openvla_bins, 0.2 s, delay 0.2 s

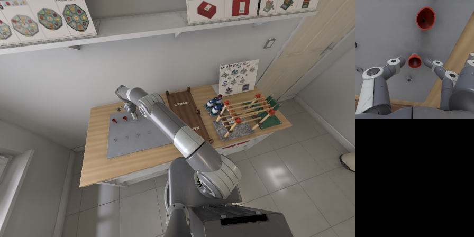R -375 -28 1052, 0 54 84, -40 -77 50, 45, tips 0 -36 175, 30 125 157, 0 33 178, -30 121 160. Base. Head -5 57. Camera 922, 0 -54 -84

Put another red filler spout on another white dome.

128 128 128 128 128 128 63 128 128 128 128 128 128 128 128 128 128 128 128 128 128 128 128 128
